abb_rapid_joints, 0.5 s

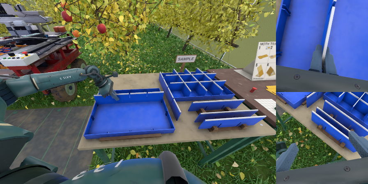R joints -12 57 56 114 -72 101 -60, 338 -418 245, 50 58 -65, 87 -37 33, 110. L joints 78 65 -87 98 -78 62 -42, 487 262 64, 15 -44 -89, -94 -34 1, 4. Torso joints 343. Base. Camera 111 23 480, 73 20 -65, 27 -96 0
T_ROB_R: MoveAbsJ [-12.1,57.0,56.3,114.1,-72.3,100.5,-60.2], vmax, fine, tool0;
T_ROB_R: g_MoveTo 110.0;
T_ROB_L: MoveAbsJ [78.0,64.8,-87.1,98.3,-77.6,61.6,-42.4], vmax, fine, tool0;
T_ROB_L: g_MoveTo 3.6;
Set_torso [343.4];
Set_base [0.0,0.0,0.0];

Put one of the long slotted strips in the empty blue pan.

T_ROB_L: MoveAbsJ [76.6,64.4,-87.5,97.6,-78.2,60.2,-43.0], vmax, fine, tool0;
T_ROB_L: g_MoveTo 29.7;
Set_base [0.1,-0.1,0.0];
